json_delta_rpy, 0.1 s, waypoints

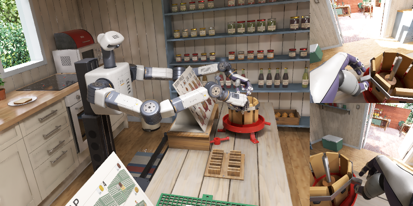R 808 -38 194, 16 48 -86, 98 1 19, 13, tips 16 27 124, 16 67 126, 6 44 72, -10 41 63, -22 39 56. L 810 183 197, 8 -56 -82, -100 -1 -9, 24, tips 15 -27 124, 24 -66 125, 6 -66 125, -10 -41 63, -22 -40 56. Base. Camera 850 -1412 744, -34 88 -34, 94 32 -11

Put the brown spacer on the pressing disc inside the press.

{"right": {"position": {"x": -8.2, "y": -15.3, "z": 25.1}, "rotation": {"roll": -0.1, "pitch": -0.3, "yaw": 0.0}, "thumb": {"thumb_x": -0.2, "thumb_y": 0.0, "thumb_z": 0.0}, "index": {"index_x": 1.1, "index_y": -0.2, "index_z": -0.1}, "middle": {"middle_x": -0.1, "middle_y": 0.2, "middle_z": 0.4}, "ring": {"ring_x": 0.0, "ring_y": -0.2, "ring_z": 1.3}, "little": {"little_x": -0.1, "little_y": 0.4, "little_z": 1.6}}, "left": {"position": {"x": -7.0, "y": 19.7, "z": 22.2}, "rotation": {"roll": -0.1, "pitch": -0.4, "yaw": -0.1}, "grip": 0.58, "thumb": {"thumb_x": 0.0, "thumb_y": 18.7, "thumb_z": 0.0}, "index": {"index_x": -0.1, "index_y": -18.8, "index_z": 0.0}, "middle": {"middle_x": 0.0, "middle_y": -18.8, "middle_z": 0.0}, "ring": {"ring_x": 0.0, "ring_y": 0.0, "ring_z": 1.5}, "little": {"little_x": 0.5, "little_y": 0.1, "little_z": 2.0}}, "base": {"forward": -0.1, "left": -0.5, "turn_left": 0.0}}
